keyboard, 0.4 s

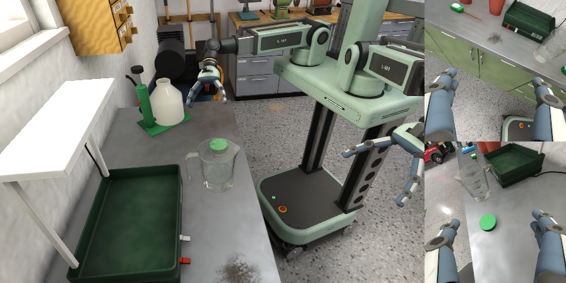R -43 477 859, -11 56 -82, -95 19 25, 126, tips 0 -72 146, 12 71 147, -12 71 147. L 354 435 410, -70 68 -23, -43 -14 89, 126, tips 0 75 145, 12 -74 147, -12 -74 147. Camera 1537, -3 62 79, 100 4 0

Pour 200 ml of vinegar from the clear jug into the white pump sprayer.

R> d10 f15 s79 k1 q8 j5
